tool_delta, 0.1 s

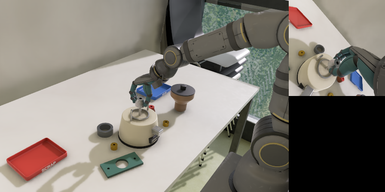R 16 454 747, -1 100 0, -79 -1 61, 27, tips 13 21 104, 20 61 105, 5 60 105. Base. Camera 1334, 3 50 87, 100 -6 0

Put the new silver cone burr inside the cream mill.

R500500501500500500485t501517495i499491498m500491497 B500500500
